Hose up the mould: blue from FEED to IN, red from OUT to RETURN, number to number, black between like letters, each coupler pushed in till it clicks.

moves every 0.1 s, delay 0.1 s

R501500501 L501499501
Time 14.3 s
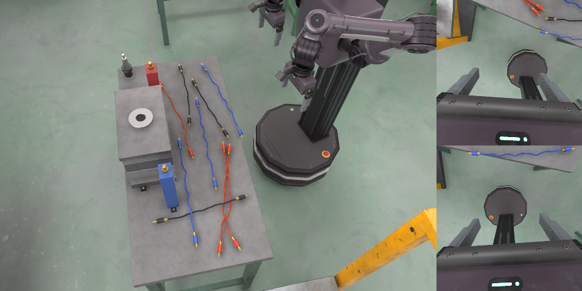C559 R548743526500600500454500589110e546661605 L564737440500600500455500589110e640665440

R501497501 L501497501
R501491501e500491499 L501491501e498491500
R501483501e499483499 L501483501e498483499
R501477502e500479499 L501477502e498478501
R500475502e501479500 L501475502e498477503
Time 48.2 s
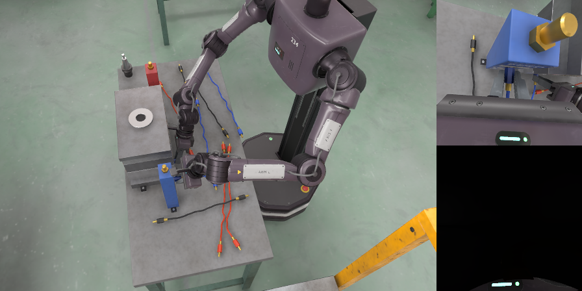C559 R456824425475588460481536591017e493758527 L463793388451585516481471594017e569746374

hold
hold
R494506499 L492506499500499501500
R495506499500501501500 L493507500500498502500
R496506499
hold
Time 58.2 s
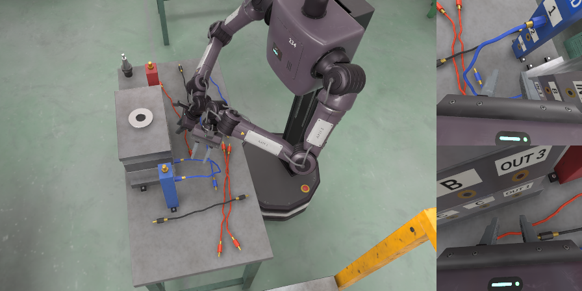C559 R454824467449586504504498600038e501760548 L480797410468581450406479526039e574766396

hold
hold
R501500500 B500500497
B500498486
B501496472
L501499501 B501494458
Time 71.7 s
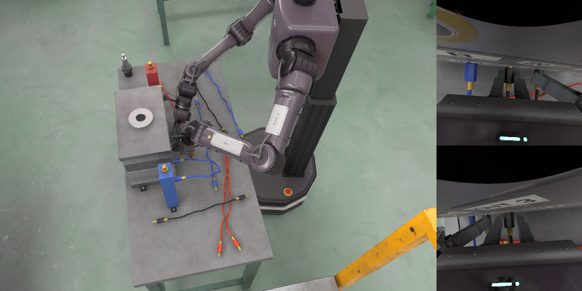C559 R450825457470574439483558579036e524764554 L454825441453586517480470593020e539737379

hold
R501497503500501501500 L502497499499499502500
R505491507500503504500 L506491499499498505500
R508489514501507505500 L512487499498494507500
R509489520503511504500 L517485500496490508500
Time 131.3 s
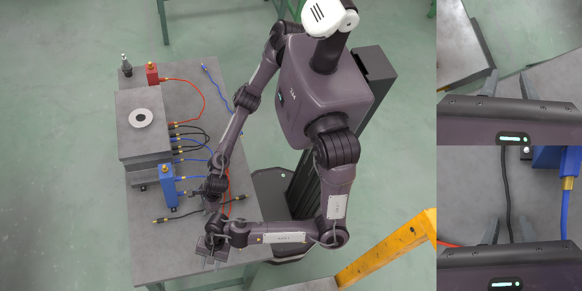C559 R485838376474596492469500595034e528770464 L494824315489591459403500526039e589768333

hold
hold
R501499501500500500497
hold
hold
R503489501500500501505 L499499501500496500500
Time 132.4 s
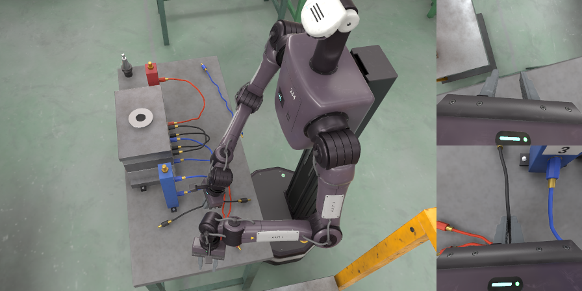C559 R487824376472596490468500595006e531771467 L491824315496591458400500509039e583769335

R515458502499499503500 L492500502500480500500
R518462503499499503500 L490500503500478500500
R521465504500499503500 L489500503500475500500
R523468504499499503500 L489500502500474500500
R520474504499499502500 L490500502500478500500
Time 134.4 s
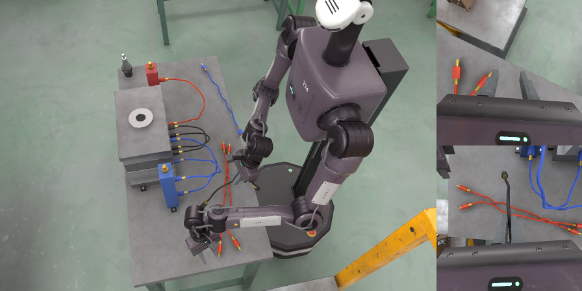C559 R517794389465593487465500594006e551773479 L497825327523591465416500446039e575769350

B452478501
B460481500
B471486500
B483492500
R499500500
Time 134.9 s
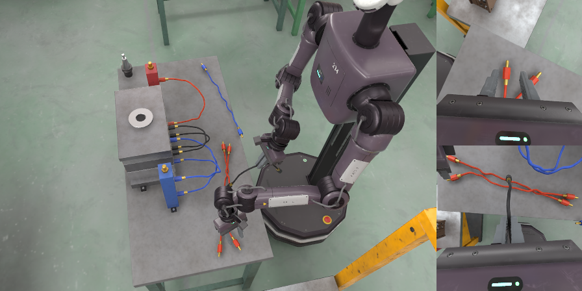C559 R539794405465593487465500594006e572773494 L519825343523591464416500446039e596769366

hold
hold
hold
hold
hold
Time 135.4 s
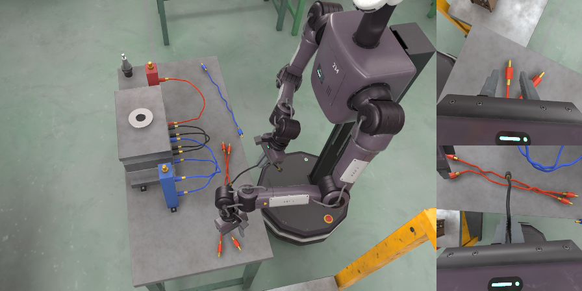C559 R539794405466593487465500594006e573773495 L518825343523591465416500446039e597769367

hold
hold
hold
hold
hold
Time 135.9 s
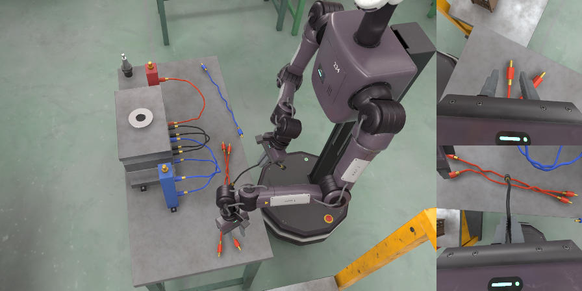C559 R539794405466593487465500594006e573773495 L519825343523591465416500446039e597769367

hold
hold
hold
hold
hold
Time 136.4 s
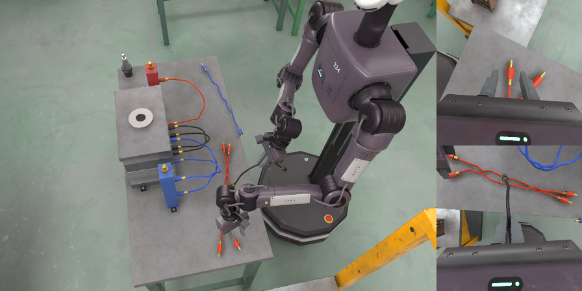C559 R539794405465593487465500594006e573773495 L519825343523591465416500446039e597769367

R500498510498507500500
R500496520496516500500
R499495530495523501500
R497495536494528502500
R495495541494530502500
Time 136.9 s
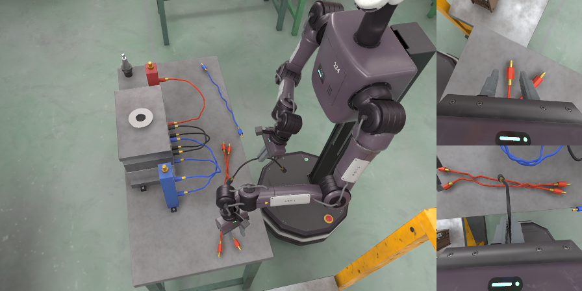C559 R539793413463592490486505599006e572773502 L519825343523591465416500446039e597769367

R493496545493530501500
R490497550493530501500
R487497555493529501500
R485497559494528500500
R484498560495526500500e520492540
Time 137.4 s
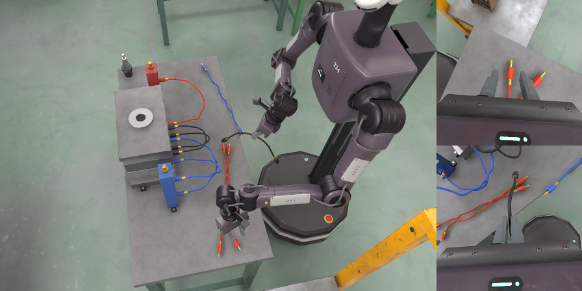C559 R533791439458591501541518589006e570770523 L519825343523591465416500446039e597769367

R482499558496522500500
R480499557498519499500
R479499557499517498500
R478500557500515497500
R478500556500514497500
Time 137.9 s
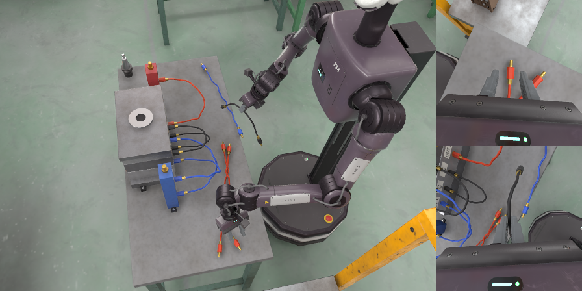C559 R522790471463592511574522564006e584766541 L519825343523591465416500446039e597769367

R477500555500513497500
R475501555501510496500
R474502554502507495500
R472502553503505494500
R471502552503503493500
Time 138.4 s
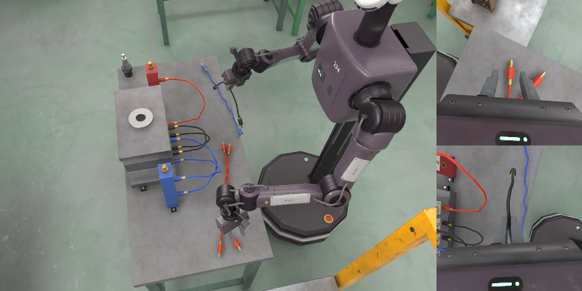C559 R508791501473595518587516546006e595770535 L519825343523591465416500446039e597769367

R471503550503502493500
R470504547503502494500
R469505540502501495500
R470507533501499497500
R473510526501499498500
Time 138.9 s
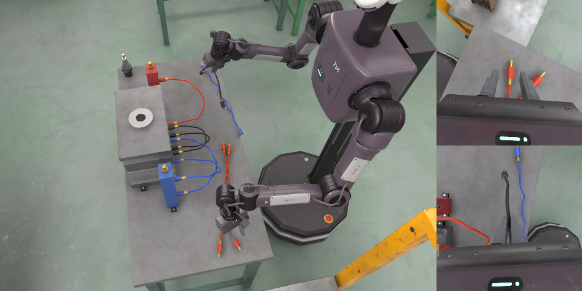C559 R491793528486596524591503541006e582772528 L519825343523591465416500446039e597769367

R477514519501499498500
R485520511
R493526504501499500500
R498531500
R500535499
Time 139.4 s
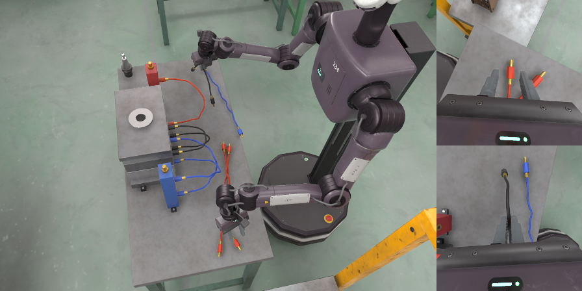C559 R480803537488596525591500542006e575771525 L519825343523591465416500446039e597769367

R501537498
R501536499
R501535499
R501534499
R501531500
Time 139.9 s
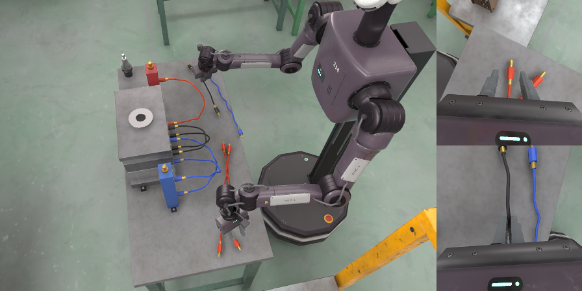C559 R480823537488596525591500542006e577773522 L519825343523591465416500446039e597769367

R501526500
R501519499
R501512499
R501506500
hold
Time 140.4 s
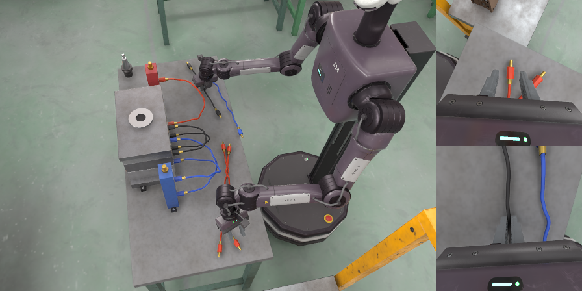C559 R480837537488596526591500542006e576773519 L519825343523591465416500446039e597769367

hold
hold
R501499500500500500526
hold
hold
hold
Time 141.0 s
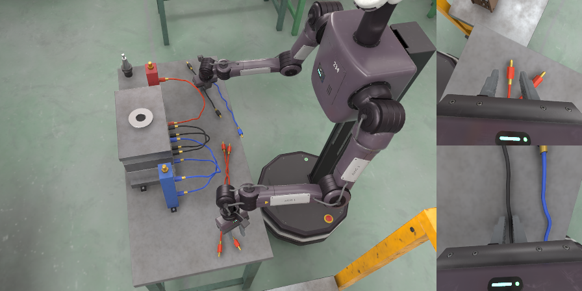C559 R480837537488596525591500542020e576773519 L519825343523591465416500446039e597769367

hold
hold
R502495500
R505487500
R515482497500501499500
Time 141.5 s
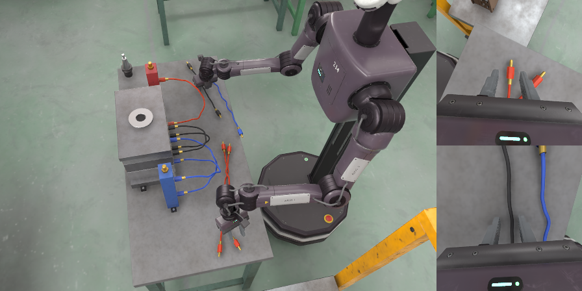C559 R480836537488596525591500542032e577773519 L519825343523591465416500446039e597769367

R528480491500503498500
R538483480501506497500
R545489469501508495500
R544494458501508495500
R537496449501507496500
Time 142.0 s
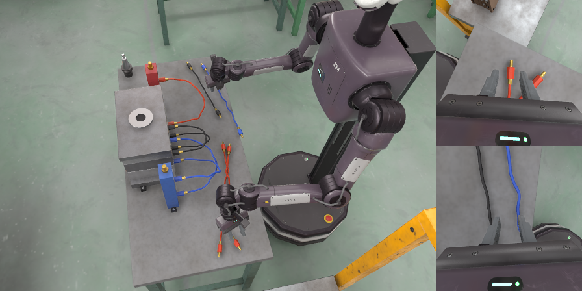C559 R499827527496596527594495534032e588773525 L519825343523591465416500446039e597769367

R527498443501507497497
R516498439501507498500e482499500
R508498437502506499500e473501491
R504498436502505501500
R502498435502505502500
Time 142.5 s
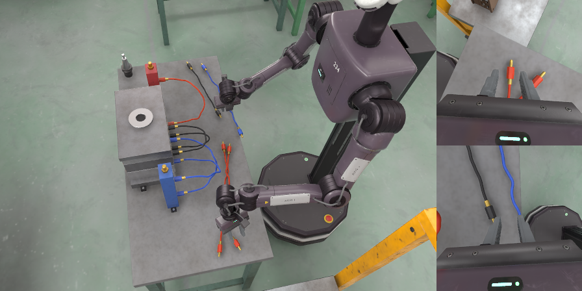C559 R509826494502595531597491522029e584772528 L519825343523591465416500446039e597769367

R500498436503505503500
R498498438504505504500
R495499440505506505500
R492500449505505506500
R491499462505504505500
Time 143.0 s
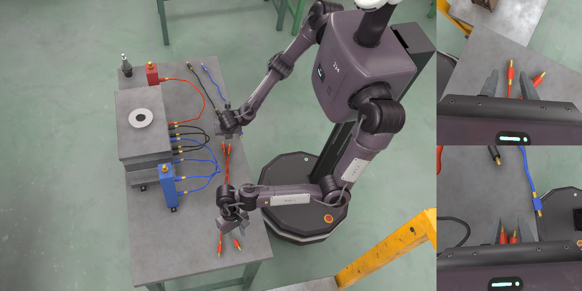C559 R508826460499592539599497511029e565771511 L519825343523591465416500446039e597769367

R494499478503503503500
R498499492
R500500500
hold
hold
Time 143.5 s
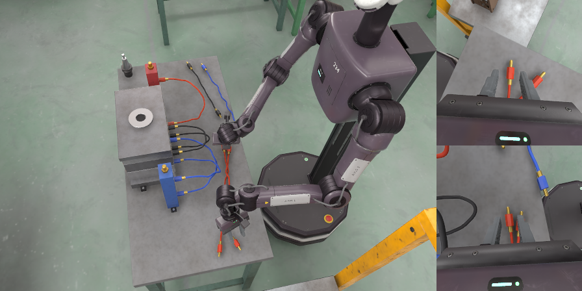C559 R506826451497591542600500507029e559768500 L519825343523591465416500446039e597769367

hold
R499507507499498502494 L500509499
R498514513499496504500 L499518498
R499519513500496504500 L499521499
R499519508500497503500 L499520499
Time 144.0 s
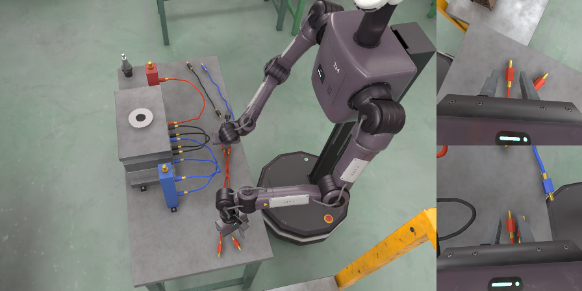C559 R505831454492591541599504511029e561769503 L519831342523591465416500446039e597769367

R500516501 L500517499
R502512494500500500504 L501512500
R503506489 L501506501
R502501488
R501499493
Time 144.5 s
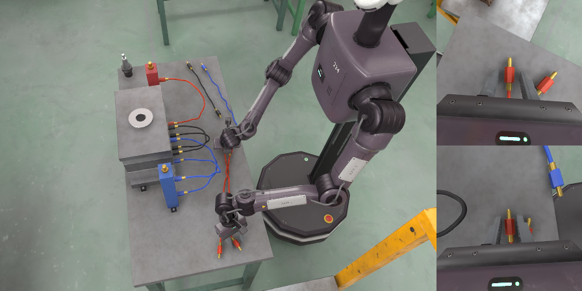C559 R506837452490590542599505513027e562770501 L519838342523591465416500446039e595769368

L501498501499499500500
R501499501
R501500501499500500473 L500499501500500500462
hold
hold
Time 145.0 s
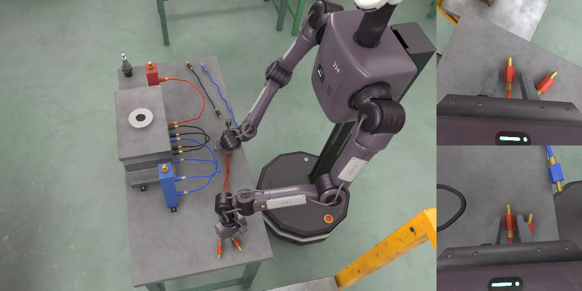C559 R506838451490591541599505513027e562770499 L518838342523591464416500445039e595769368

hold
hold
hold
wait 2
R501492501 L502492501500501500500
R502486501500499500500 L503485501500503500500
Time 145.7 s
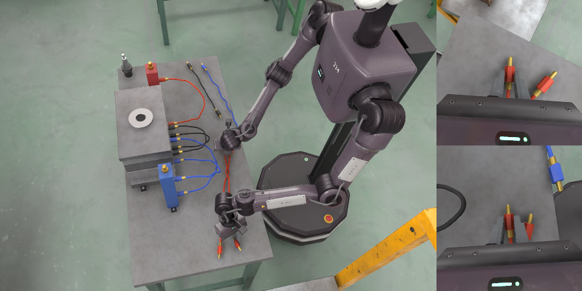C559 R506838451490591541599505513017e562770499 L518838342523591465416500445017e594769368

R504482502500497500500 L505481501500508500500
R506480502500495501500 L507479503500514500500
R508480504500492502500 L508479504500520500500
R509481505500489503500 L506479507500525500500
R509478507499486505500 L500473512501527501500
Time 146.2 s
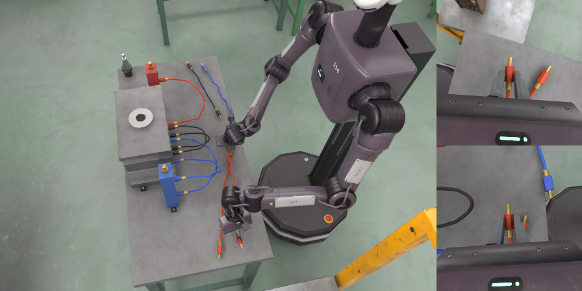C559 R507829451486591540598507519017e561769506 L520829343517591461408500460017e603770365

R508474509498483508500 L493467518501527501500
R508472509497481511500 L488464524501527501500
R509471507496480512500 L486462528501527501500
R510470504494480511500 L486462532501527501500
R510470502493480510500 L486463534501526502500
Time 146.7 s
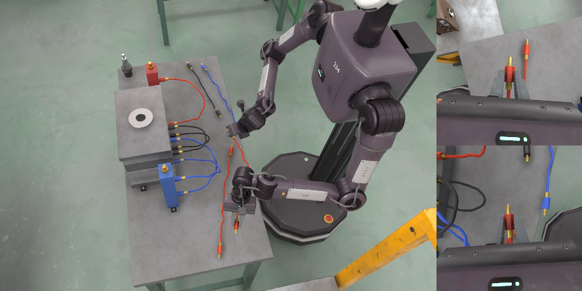C559 R512814455458587526583524551017e556763527 L516811353492592461401498516017e610771367

R511472500493480510500 L488464534501525502500e492507524
R511474500493482509500 L490467533501524502500
R509479500493485506500 L492474527500520502500
R507485499494489504500 L494481519500514502500
R505492499 L497490509500507501500
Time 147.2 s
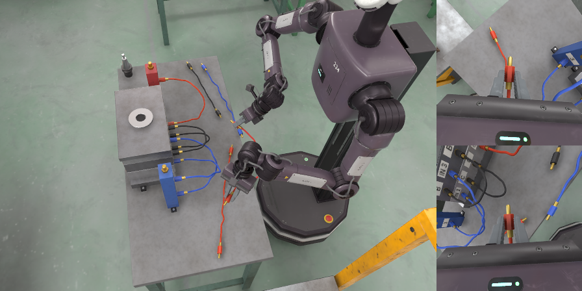C559 R517800456440580496555544571017e552749546 L510793371472591470419494559017e608774378

L500497502
R501500499500500500500
hold
hold
hold
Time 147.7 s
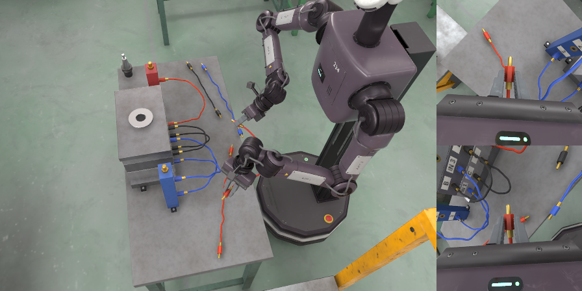C559 R518798456439579492551547572017e552746549 L509790373469591472423494564017e607775380

L501499500
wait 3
L502499500 B500499500
B501494502
B501486505
B502477508
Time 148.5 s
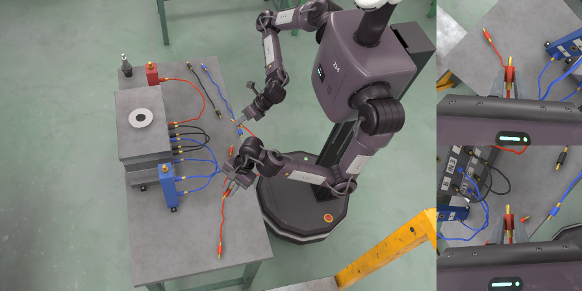C559 R518798456439579492551547572017e552746550 L509790374469591472423493563017e607775381

B503469510
B504462512
B505456515
B505451517
B506446518
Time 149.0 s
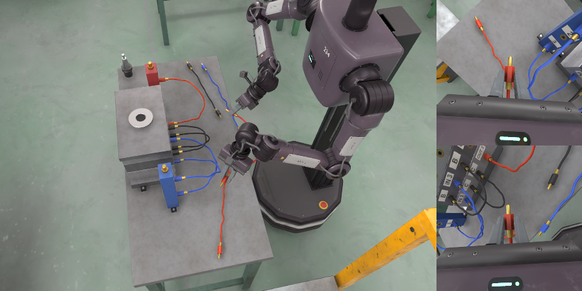C559 R511798471439579489547547574017e542746564 L506790388471591470420494560017e604775397

B506442519
B507439521
B507437522
B507436522
B507436521
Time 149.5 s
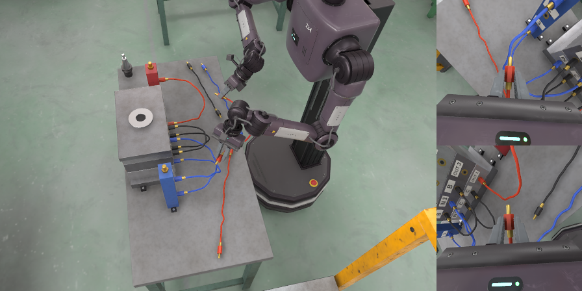C559 R499798494440579484541547578017e523746588 L501790411473591468415494553017e598775427

R502499500 B507437521
B507439521
B506442520
B506447518
B505452516
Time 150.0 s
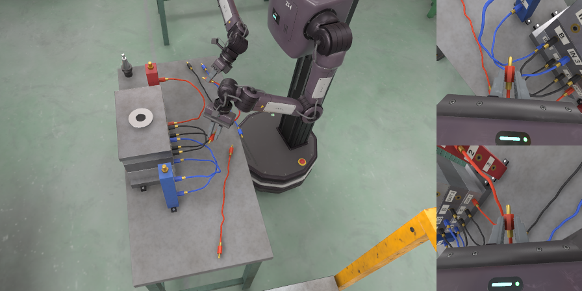C559 R485798517442579479535547581017e501746613 L493790434476591466411494546017e589775458

B504458514
B503464512
B503471510
B502479507
B502488504
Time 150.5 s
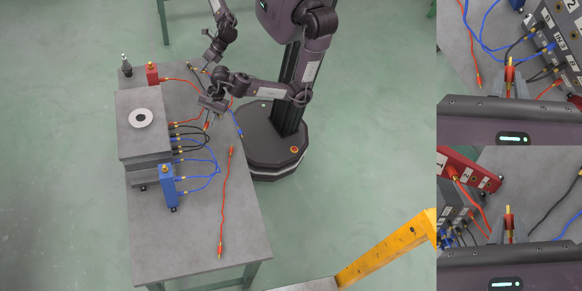C559 R476798530443579476531547582017e486746627 L488790448478591465409494542017e581775478

L502500498501501501500 B501495502
hold
L501500500500500500500
L501499501
hold
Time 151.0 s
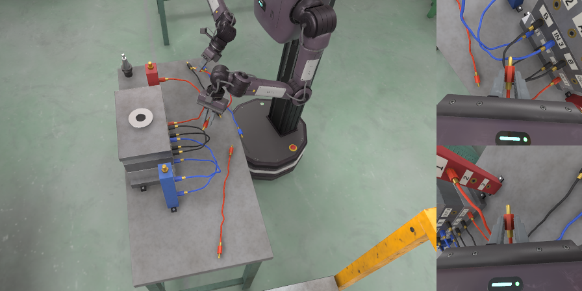C559 R475798530443579476530547583017e483746629 L487790448477591465409493542017e580775481

hold
hold
hold
hold
R496504499498496502500 L495502507500507500500
R489510498495491504500 L488505516501516500500
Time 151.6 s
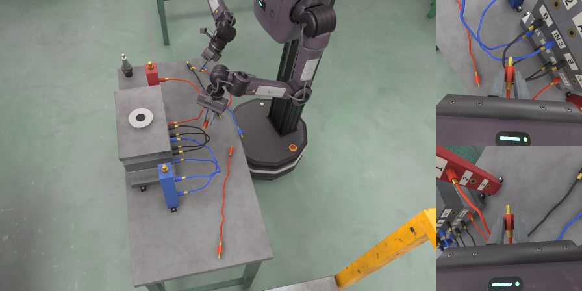C559 R475798531443579476531547583017e483746630 L487790449477591465409493542017e580775481

R482513496492487505500 L481509524501523500500
R478514494491484504500 L476512528501527500500
R476513494492482502500e508487522 L474514530501529500500
R475510494494481500500e499482515 L473516531500530501500
R473506493496480498500e495482509 L473517531500530502500
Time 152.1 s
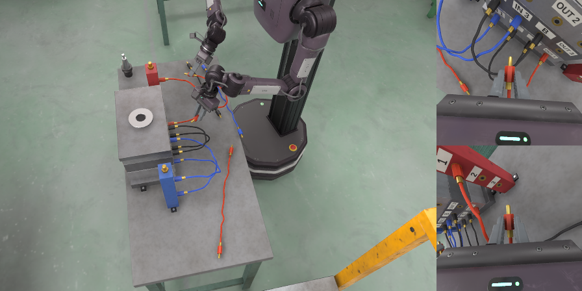C559 R464805528447570452506559580017e486740640 L476796461466592479436493576017e576776488

R474504493498480496500e492485502 L476517530500528502500
R479506492499485496500e490493494 L480515524500522502500
R485510489500490497500e491503488 L486513516500516502500
R492517484500494498500 L491508507
R497522481 L495505501500502501500
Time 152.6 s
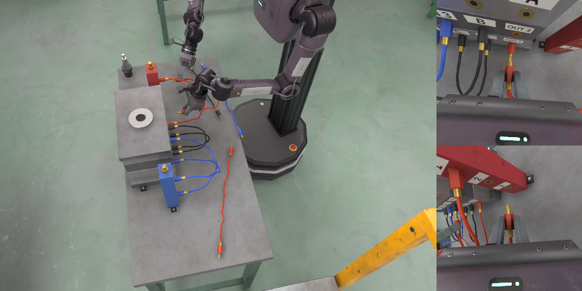C559 R452809524467570437486562577017e482735640 L463805474458590496474493596017e570774488

R500525480 L496504499
R500524481500500501500 L497504499
R500520485 L497503498
R500515489 L498502499
R501508494 L500501500
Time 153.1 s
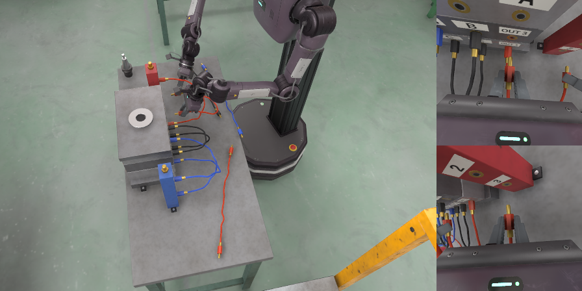C559 R450822513470570436484563576017e481745628 L460808475456590498479492597017e568774484

hold
hold
hold
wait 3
R501498499
hold
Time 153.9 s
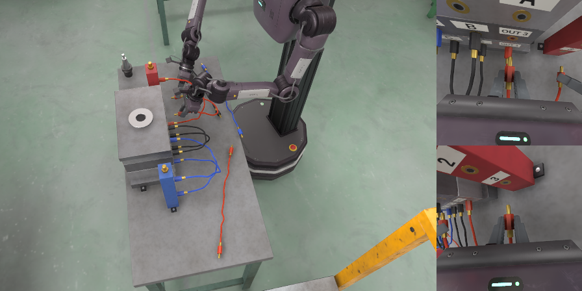C559 R450825512470570436484563576017e482746626 L459809475456590498479492597017e568774484

hold
hold
R496499499 L497499499
R491499498 L492499499
R487499497500500501500e494498492 L488499498500501500500
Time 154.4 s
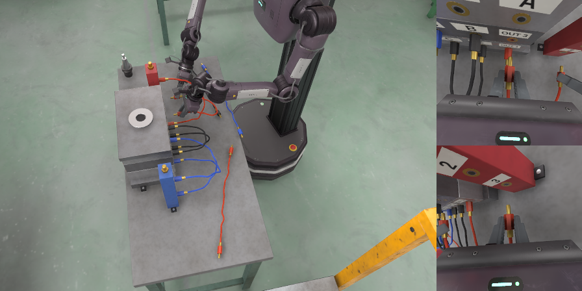C559 R448824511470570436484563576017e481746626 L458809475456590498479492597017e568773484

R485499497500501501500 L487500497
R486498498 L488499497500500501500
R489499498 L490499498
R490498498 L492499498
R491498498 L491498498
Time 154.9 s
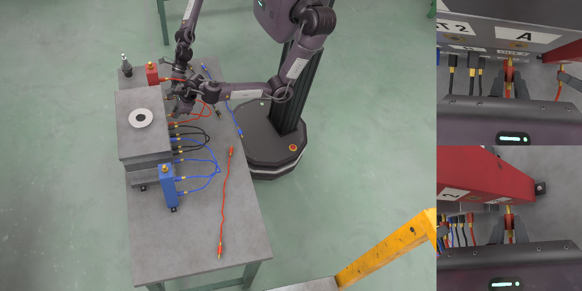C559 R440824509469570436484563576017e479746623 L451809473456590498479492598017e562771481

R489499498500500501500 L489499498
R487499497 L486499497500500502500
R481499496500502502500 L481499496500500503500
R477499494 L478499495500500503500
R475499494499502503500 L474499494500499504500
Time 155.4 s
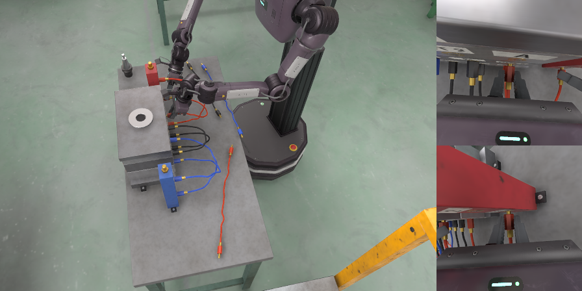C559 R437824509469570436483562577017e478746620 L448809473457590498480493598017e557769480

R472499494498503503500 L473499494500499505500
R475499494 L471499494500499506500
R477499494 L470499494
R474499493 L474499494
R494505498500500499500 L493505498500500499500 B500500500
